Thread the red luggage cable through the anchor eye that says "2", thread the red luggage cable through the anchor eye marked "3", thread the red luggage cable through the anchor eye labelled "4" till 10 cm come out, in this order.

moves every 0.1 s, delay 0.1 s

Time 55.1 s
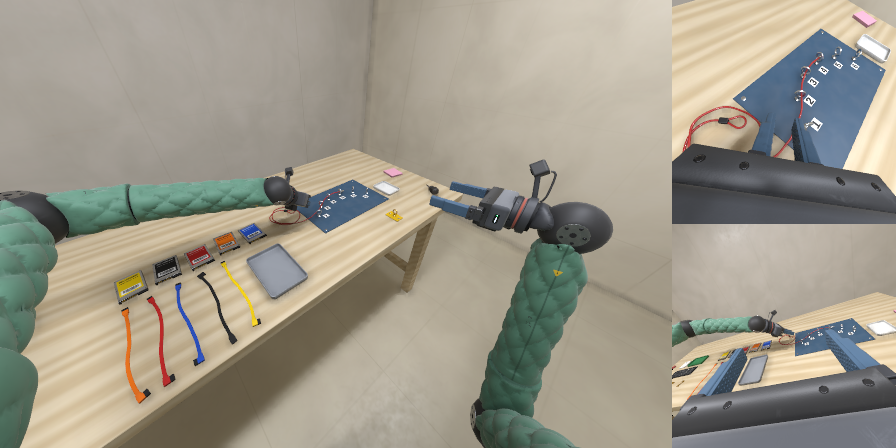C539 R563567362426509567568512573110e601679278 L470627439525566570594500467024e353568334

L488524497
L494524499500499500500
L497518500e504510502
L498511500e504505503
hold
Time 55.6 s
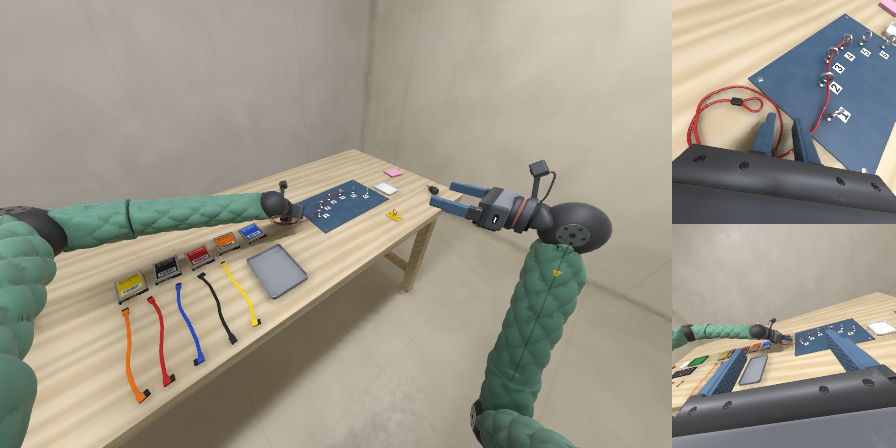C539 R563568362426509567568512573110e601679278 L465639438522567571596500471024e351574330

L501501499
L501499499
hold
hold
hold
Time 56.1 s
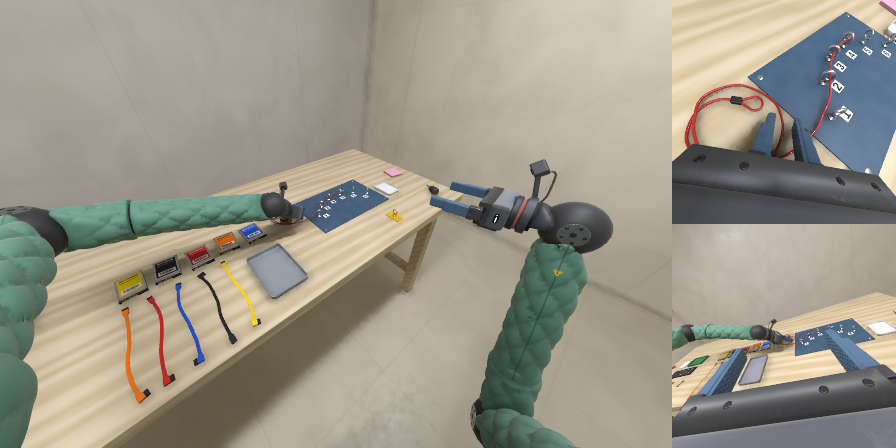C539 R563567362426509567568512573110e601679278 L465640438522567571596500471024e351574330

L501501499
L501504499
L501505499
L501504499
L501502499
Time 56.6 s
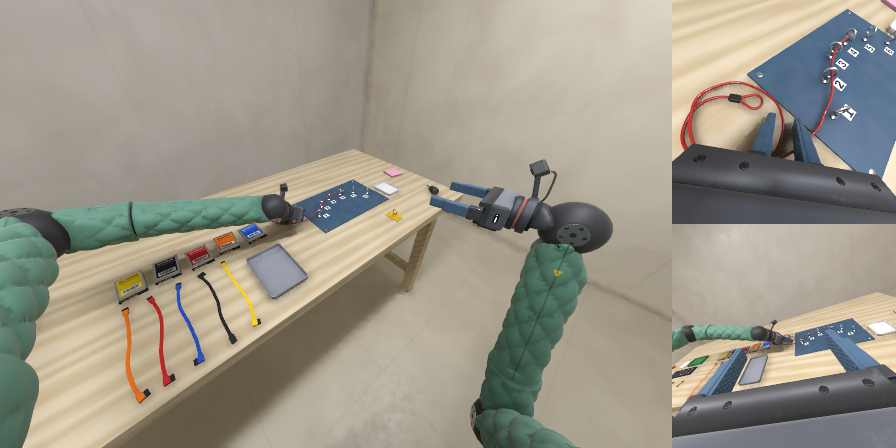C539 R563567362426509567568512573110e601679279 L465642439522567571596500471024e351575330

hold
L501499499
L501499499500500500476
hold
hold
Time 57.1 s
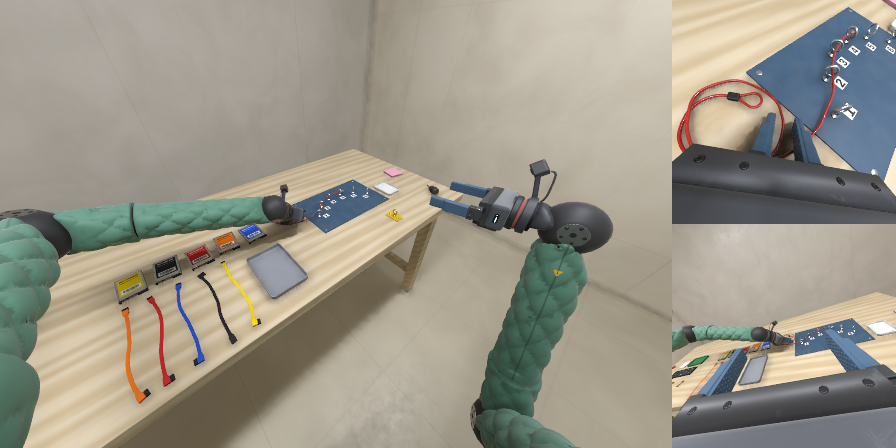C539 R563567362426508567568512573110e601679279 L465643439522567571596500471024e351576330

hold
hold
hold
hold
hold
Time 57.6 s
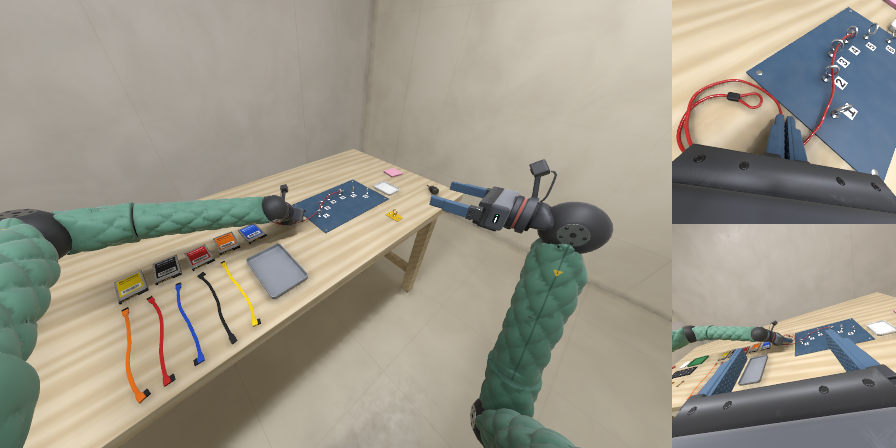C539 R563567362426509567568512573110e601679279 L465643439522567571596500471002e351576330

hold
hold
hold
L501492500
L502485501
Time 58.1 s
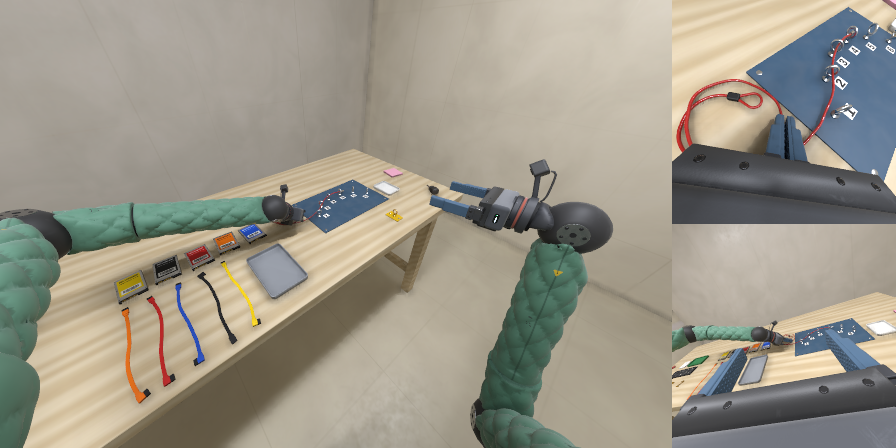C539 R563567362426509567568512573110e601679279 L465642439522567571596500471002e351576330

L504477505e507489508
L507474511500502500500e510486511
L511479520500505500500e515488515
L514490527500508500500e518492517
L516495532501510500500e523495520
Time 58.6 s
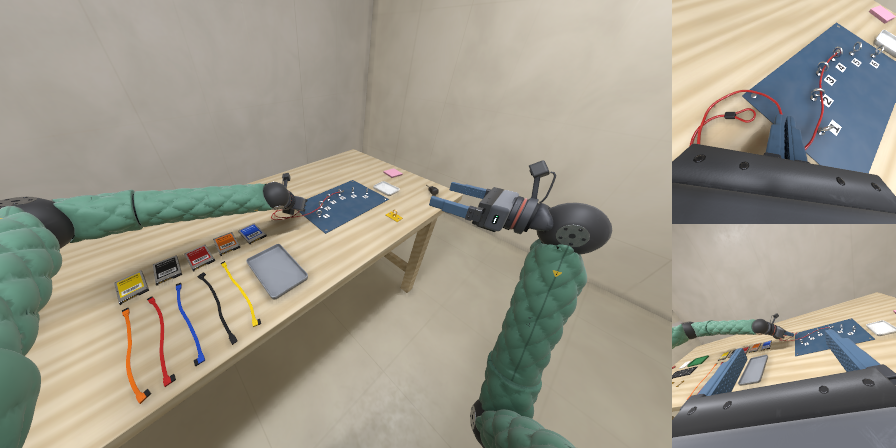C539 R563568362426508567568512573110e601679278 L468633445525567570594499467002e353571334

L516498532501510500500e524495520
L514500528500508500500
L513504524500507500500
L510510518
L507514513501502500500
